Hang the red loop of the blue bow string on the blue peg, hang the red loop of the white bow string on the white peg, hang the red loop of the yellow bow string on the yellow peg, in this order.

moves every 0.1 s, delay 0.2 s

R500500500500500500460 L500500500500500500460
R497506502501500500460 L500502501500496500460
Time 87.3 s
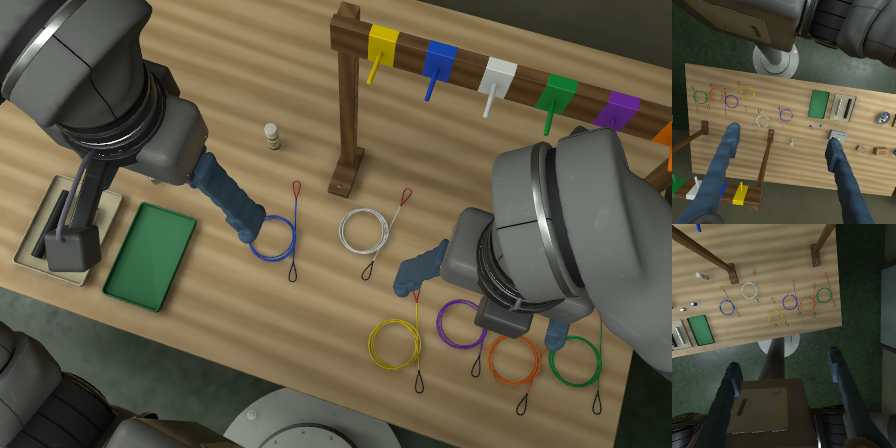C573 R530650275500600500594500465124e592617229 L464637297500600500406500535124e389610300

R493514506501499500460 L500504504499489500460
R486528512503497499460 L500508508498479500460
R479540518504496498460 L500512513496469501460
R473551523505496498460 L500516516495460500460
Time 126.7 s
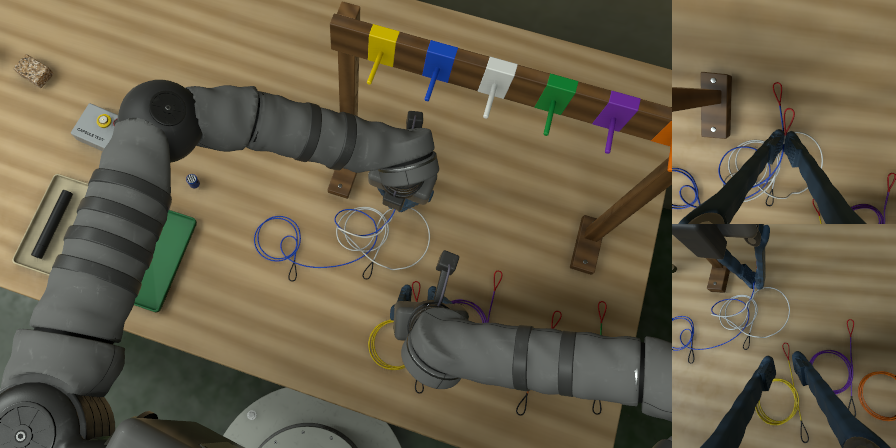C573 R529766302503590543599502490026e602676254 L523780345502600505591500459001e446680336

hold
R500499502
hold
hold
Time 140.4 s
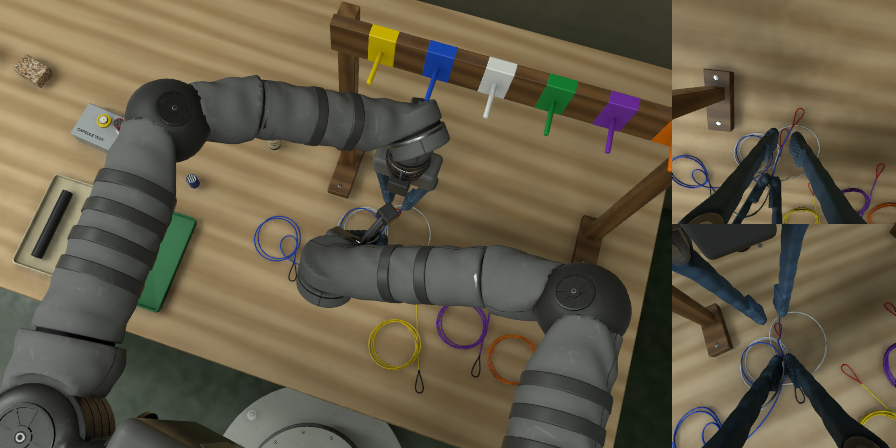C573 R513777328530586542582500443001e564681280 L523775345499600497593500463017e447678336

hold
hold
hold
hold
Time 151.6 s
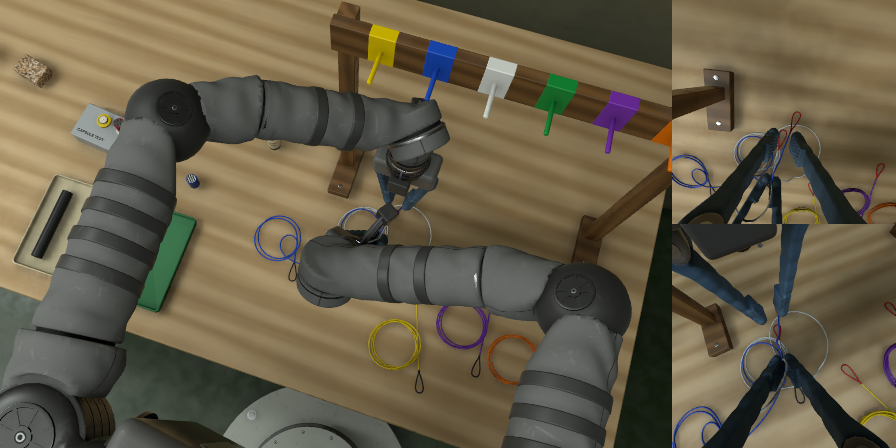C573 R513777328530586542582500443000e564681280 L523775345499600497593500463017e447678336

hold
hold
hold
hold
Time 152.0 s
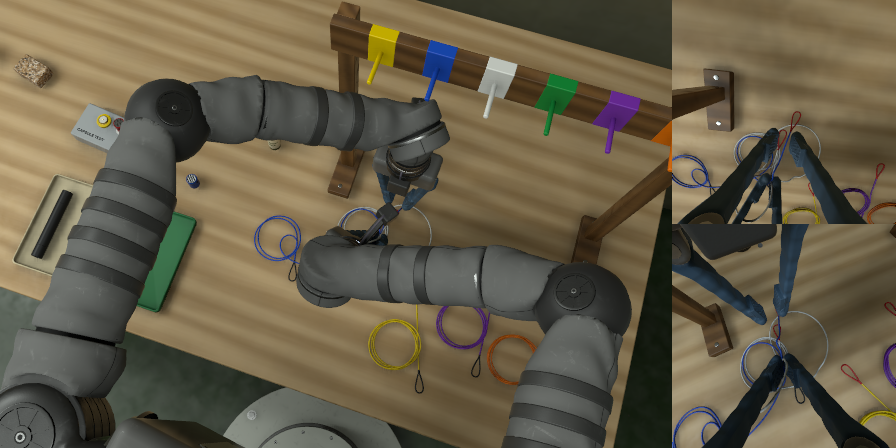C573 R513777328530586542582500443000e564681280 L523775345499600497593500463017e447678336

hold
hold
hold
hold
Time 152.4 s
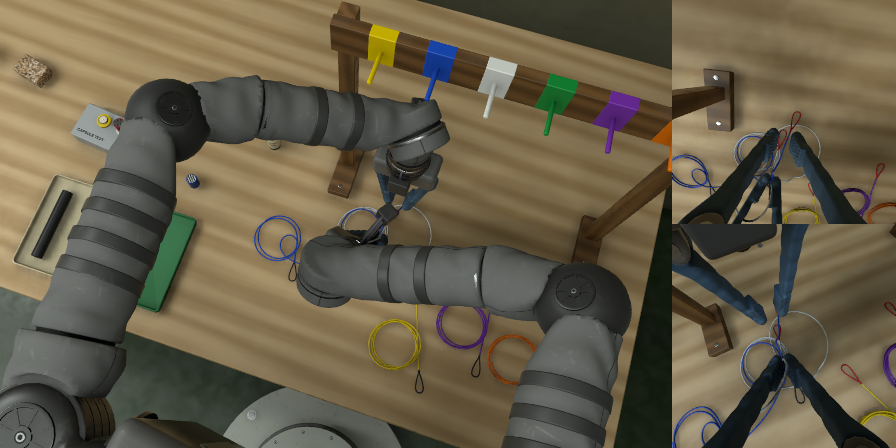C573 R513777328530586542582500443000e564681280 L523775345499600497593500463017e447678336

hold
hold
hold
hold
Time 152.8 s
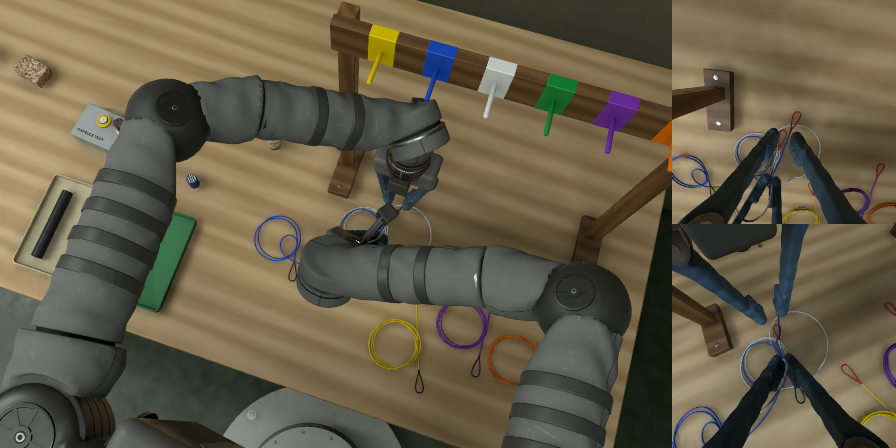C573 R513777328530586542582500443000e564681280 L523775345499600497593500463017e447678336

hold
hold
hold
hold
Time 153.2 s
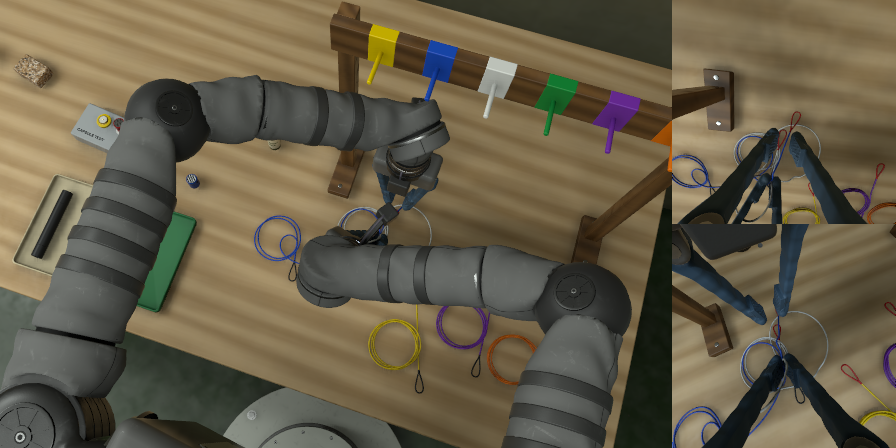C573 R513777328530586542582500443000e564681280 L523775345499600497593500463017e447678336

hold
hold
hold
hold
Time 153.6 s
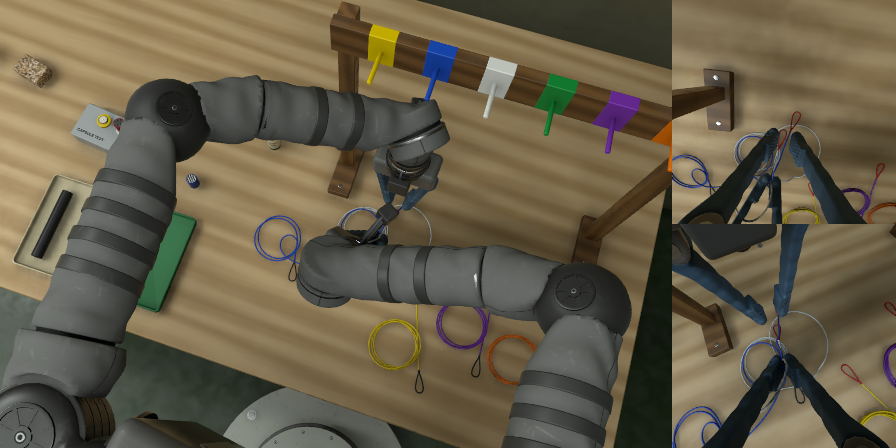C573 R513777328530586542582500443000e564681280 L523775345499600497593500463017e447678336

hold
hold
hold
hold
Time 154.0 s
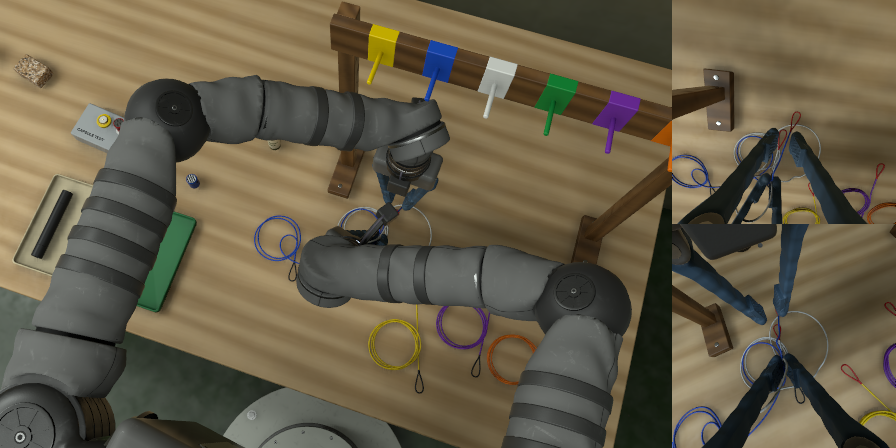C573 R513777328530586542582500443000e564681280 L523775345499600497593500463017e447678336

hold
hold
hold
hold
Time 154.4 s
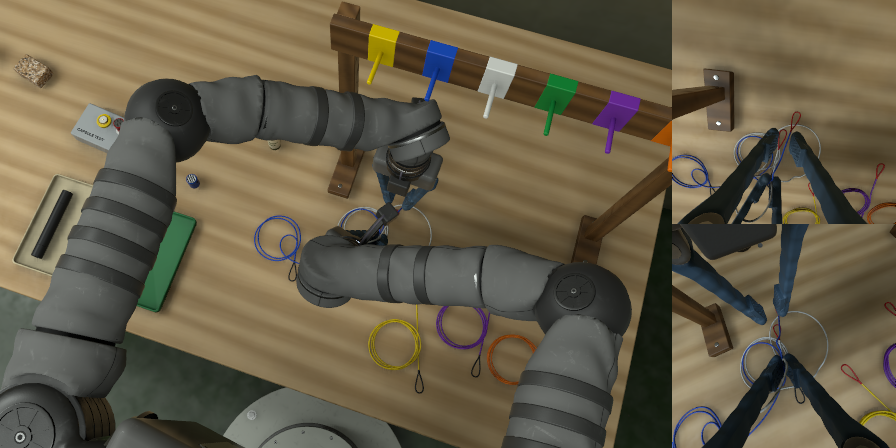C573 R513777328530586542582500443000e564681280 L523775345499600497593500463017e447678336

hold
hold
hold
hold
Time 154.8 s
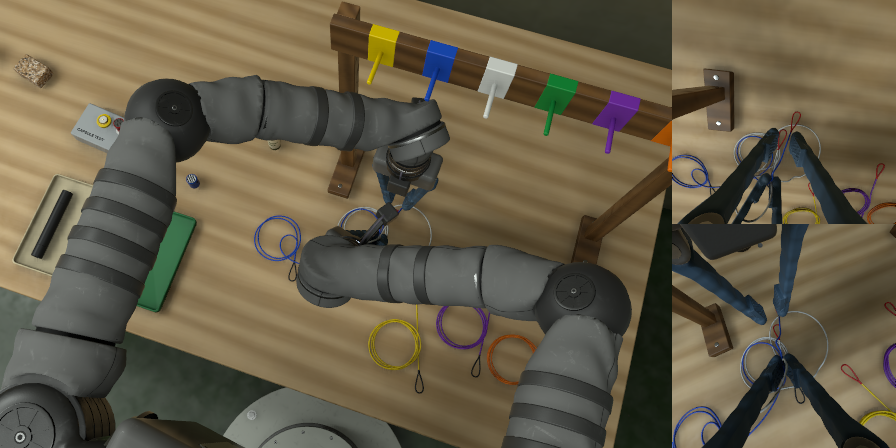C573 R513777328530586542582500443000e564681280 L523775345499600497593500463017e447678336

hold
hold
hold
hold
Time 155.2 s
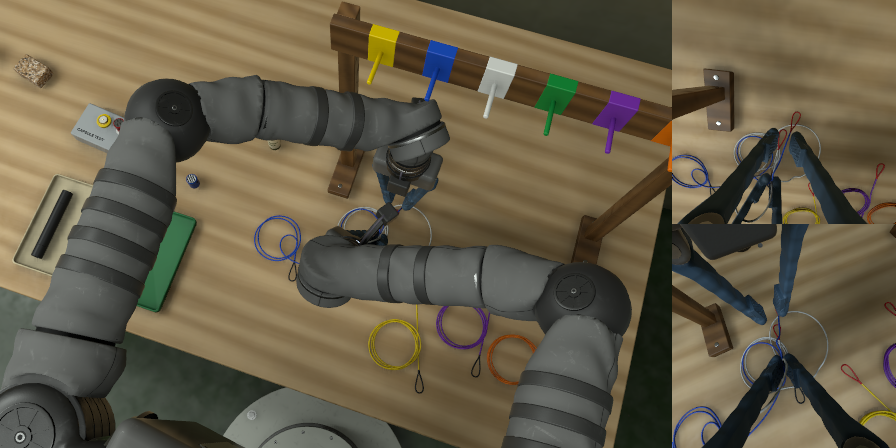C573 R513777328530586542582500443000e564681280 L523775345499600497593500463017e447678336

hold
hold
hold
hold
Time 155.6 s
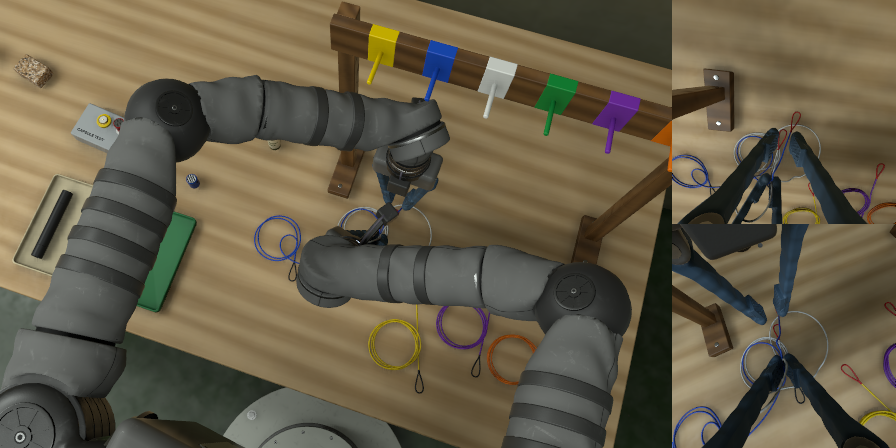C573 R513777328530586542582500443000e564681280 L523775345499600497593500463017e447678336

hold
hold
hold
hold
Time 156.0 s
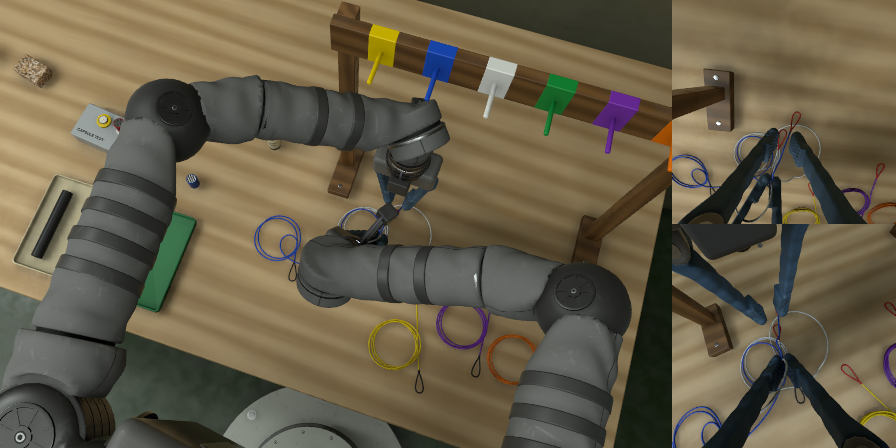C573 R513777328530586542582500443000e564681280 L523775345499600497593500463017e447678336

hold
hold
hold
hold
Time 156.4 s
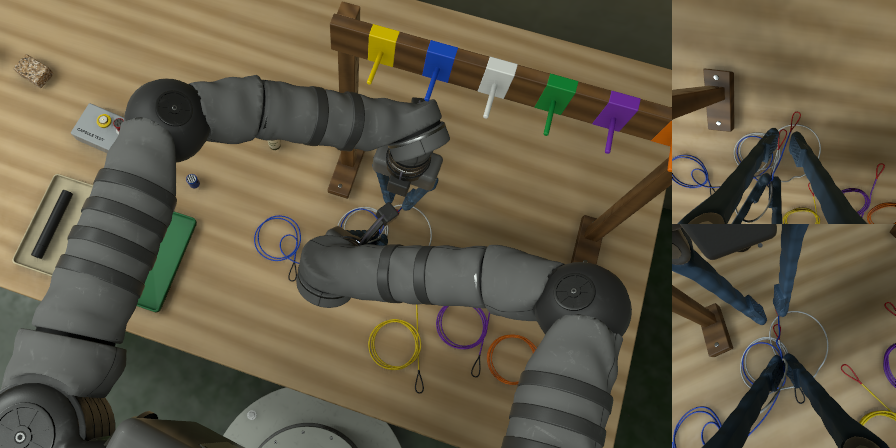C573 R513777328530586542582500443000e564681280 L523775345499600497593500463017e447678336

hold
hold
hold
hold
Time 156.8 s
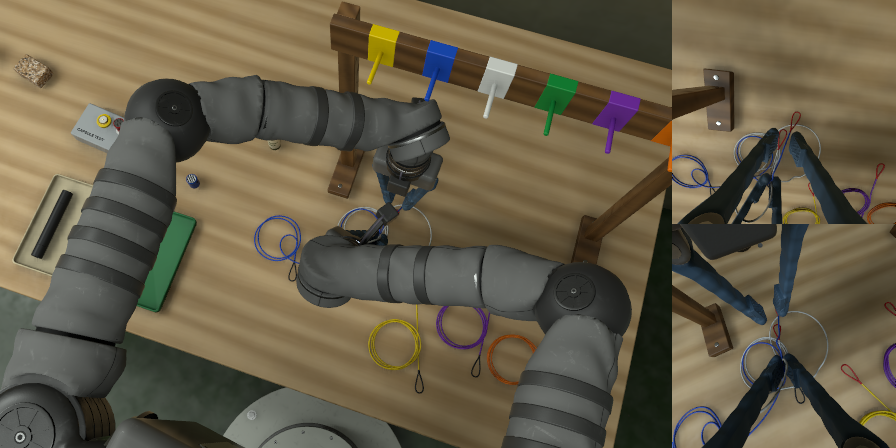C573 R513777328530586542582500443000e564681280 L523775345499600497593500463017e447678336

hold
hold
hold
hold
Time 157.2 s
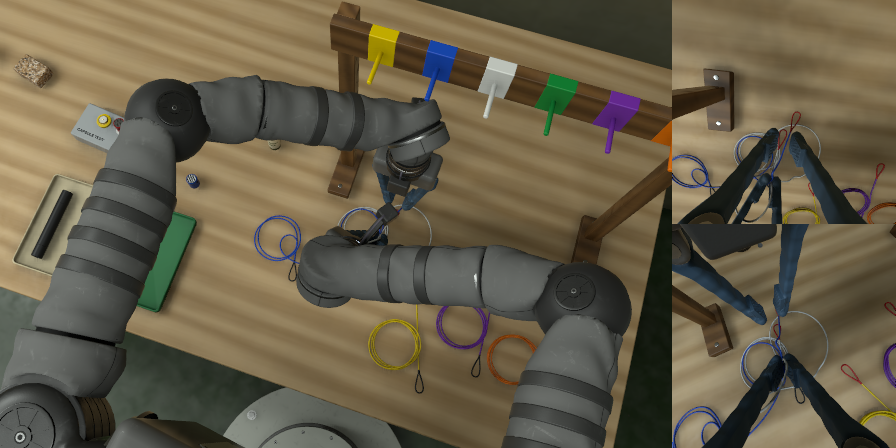C573 R513777328530586542582500443000e564681280 L523775345499600497593500463017e447678336

hold
hold
hold
hold
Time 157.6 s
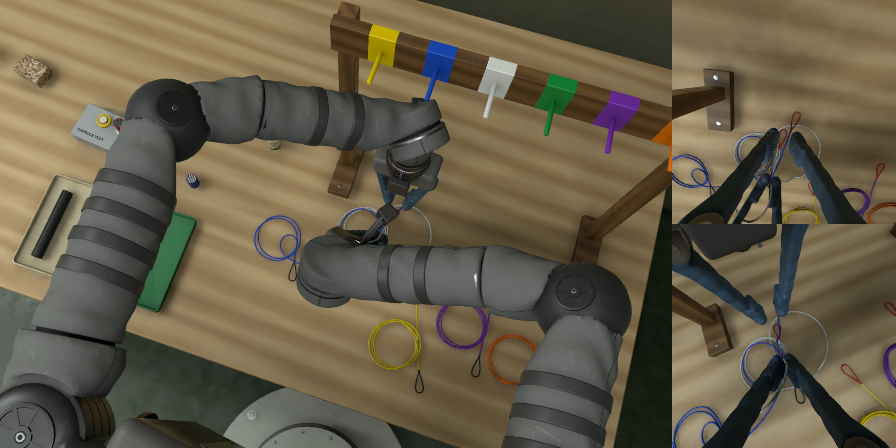C573 R513777328530586542582500443000e564681280 L523775345499600497593500463017e447678336

hold
hold
hold
hold
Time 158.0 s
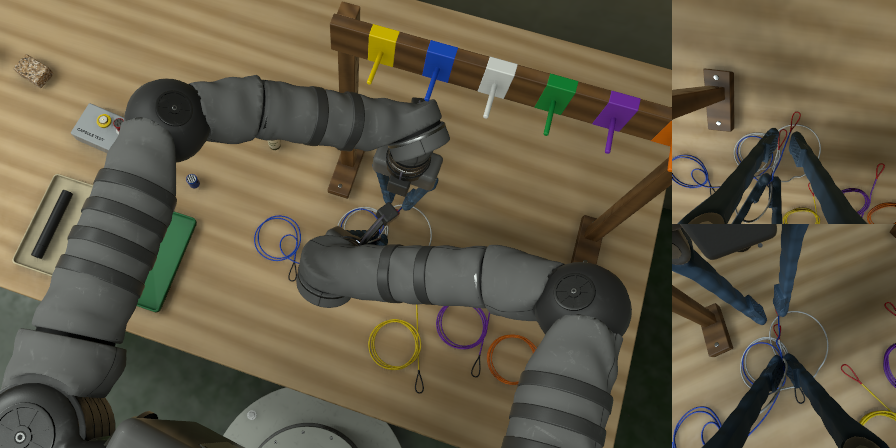C573 R513777328530586542582500443000e564681280 L523775345499600497593500463017e447678336

hold
hold
hold
hold
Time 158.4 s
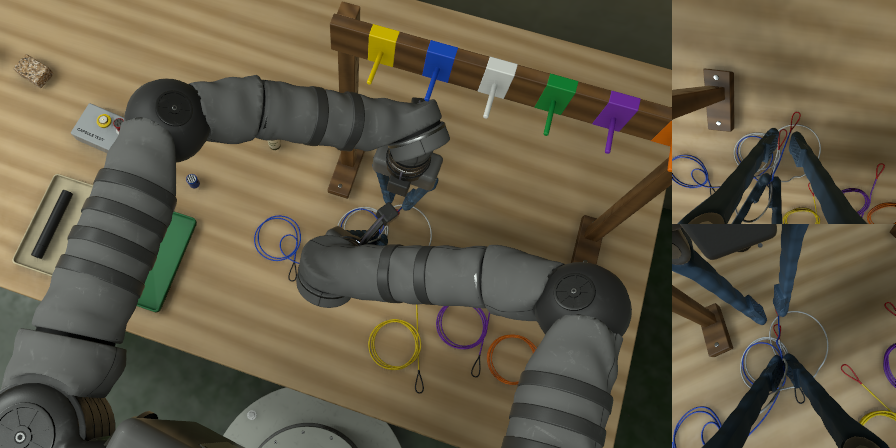C573 R513777328530586542582500443000e564681280 L523775345499600497593500463017e447678336

hold
L500502499500504500500
L501504498500507500500
L501506497500511500500
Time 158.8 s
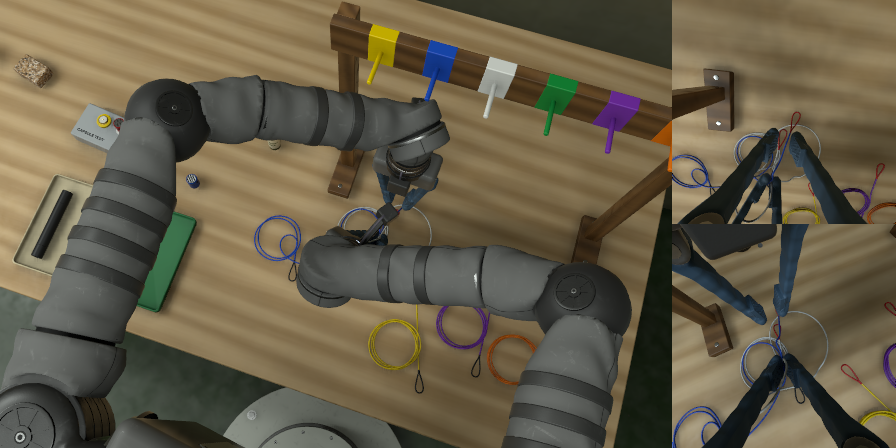C573 R513777328530586542582500443000e564681280 L523775345499600497593500462017e447678336

L502507496500513500500
L501507495500514500500
L502508495500514500500
L501509495500514500500
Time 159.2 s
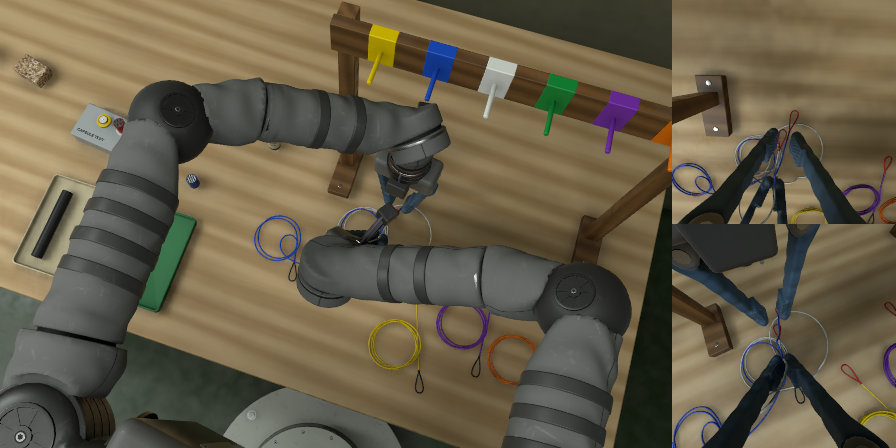C573 R513777328530586542582500443000e564681280 L523777344498600497587500451017e448678336

L501511496500513500500
L501515497500510500500
L501518498
L501515499500503500500
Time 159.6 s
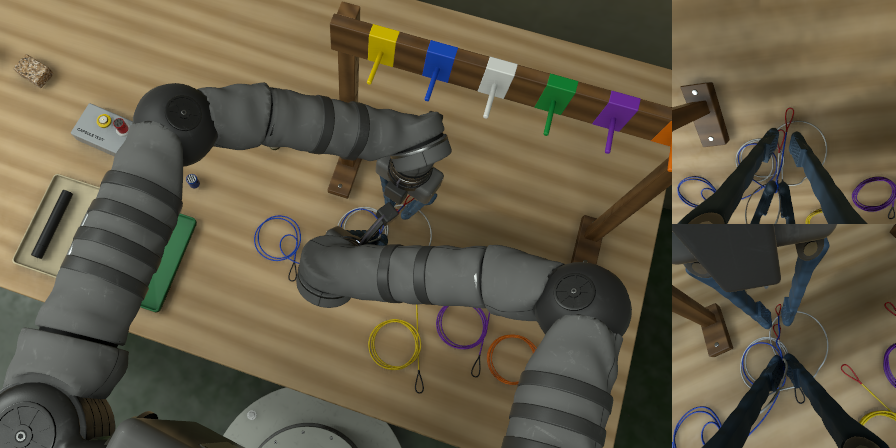C573 R513777328530586542582500443000e564681280 L524780343498600497579500439017e450680335

hold
hold
hold
hold
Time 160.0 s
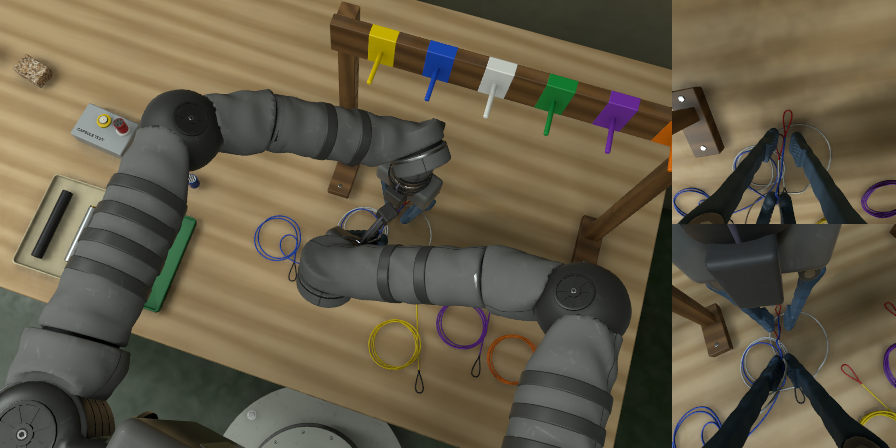C573 R513777328530586542582500443000e564681280 L524784343498600497578500437017e451682335

hold
hold
hold
L500500500500500500483
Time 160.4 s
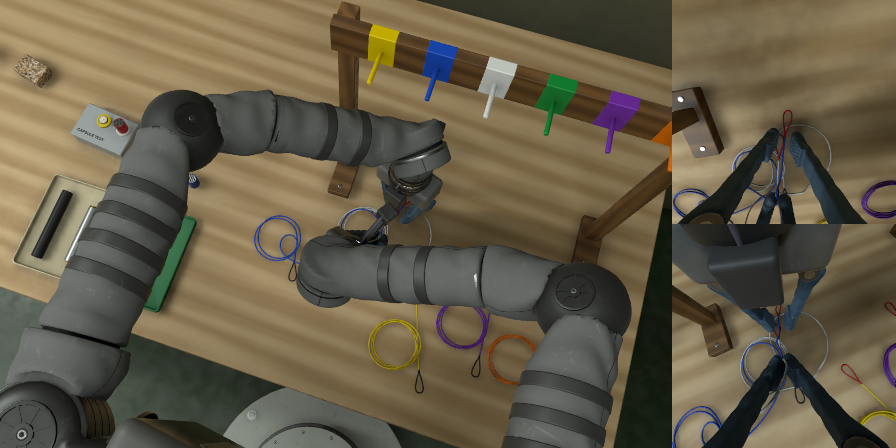C573 R513777328530586542582500443000e564681280 L524784343498600497578500437017e451682335

hold
hold
hold
hold
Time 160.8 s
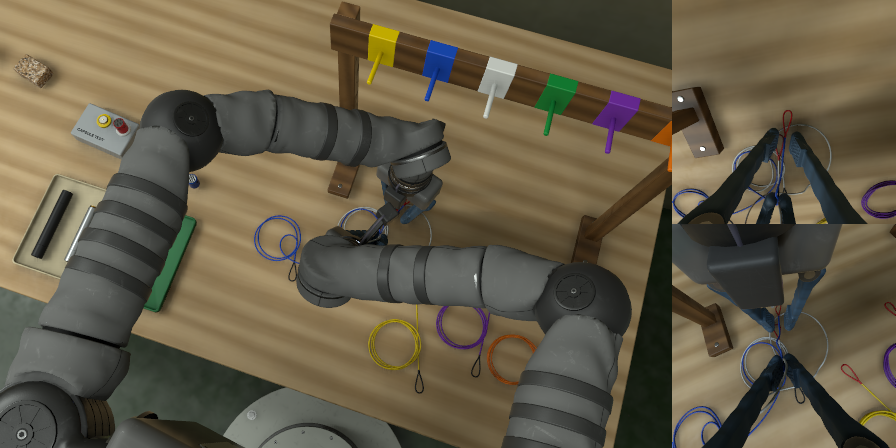C573 R513777328530586542582500443000e564681280 L524784343498600497578500437008e451682335

hold
hold
hold
hold
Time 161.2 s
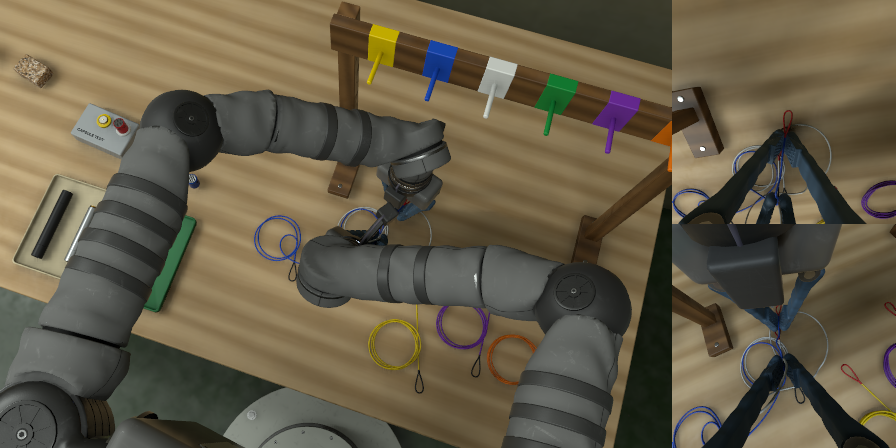C573 R513777328530586542582500443000e564681280 L524784343498600497578500437000e451682335

hold
hold
hold
hold
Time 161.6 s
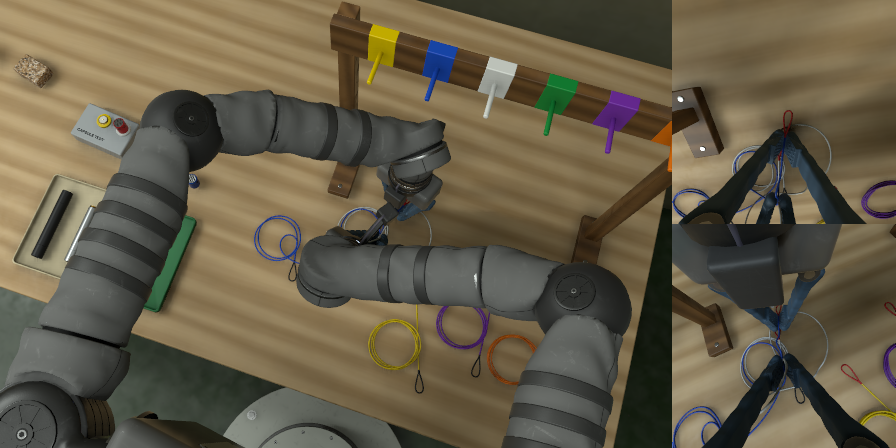C573 R513777328530586542582500443000e564681280 L524784343498600497578500437000e451682335

hold
hold
hold
hold
